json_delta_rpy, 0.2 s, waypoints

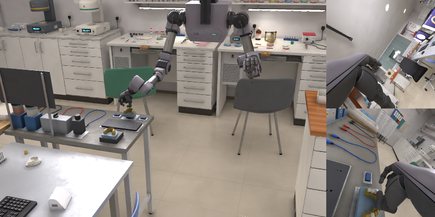R 471 -446 68, -2 -2 -100, -44 -90 3, 10, tips 15 29 108, 22 64 110, 5 43 74, -11 40 66, -27 37 59. L 559 338 377, 80 19 -57, -60 25 -76, 96, tips 15 12 123, 26 -105 124, 5 -106 125, -16 -106 122, -40 -102 103. Base. Camera 2343 451 958, -87 -29 -40, -31 95 -3

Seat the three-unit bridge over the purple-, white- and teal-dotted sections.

{"right": {"position": {"x": -31.8, "y": -10.3, "z": 10.9}, "rotation": {"roll": 0.1, "pitch": 5.1, "yaw": 6.6}, "thumb": {"thumb_x": 0.1, "thumb_y": 0.1, "thumb_z": 0.0}, "index": {"index_x": 0.0, "index_y": 1.0, "index_z": 0.0}, "middle": {"middle_x": 0.0, "middle_y": 0.1, "middle_z": -0.5}, "ring": {"ring_x": 0.0, "ring_y": 0.0, "ring_z": 0.1}, "little": {"little_x": -0.3, "little_y": 0.0, "little_z": -0.5}}, "left": {"position": {"x": -0.2, "y": -0.1, "z": -0.1}, "index": {"index_x": 0.0, "index_y": 0.1, "index_z": 0.0}, "middle": {"middle_x": 0.0, "middle_y": 0.1, "middle_z": 0.0}}}
